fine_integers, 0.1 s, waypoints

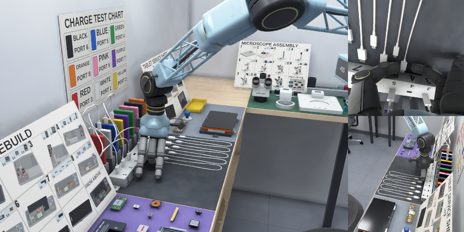R 787 22 9, 5 2 -100, 0 100 2, 25, tips 0 -25 158, 30 122 159, 0 23 160, -30 125 157. Base. Camera 640 1054 574, 7 -93 -36, -100 -8 1
78704,2246,927,9,30950,242,2459,0,-2532,15753,3034,12235,15913,0,2257,15958,-3034,12494,15674,0,0,0

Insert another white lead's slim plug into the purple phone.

78626,3243,427,86,30942,245,2407,0,-2467,15692,3034,12558,15643,0,2280,15970,-3034,12591,15635,-1,2,2
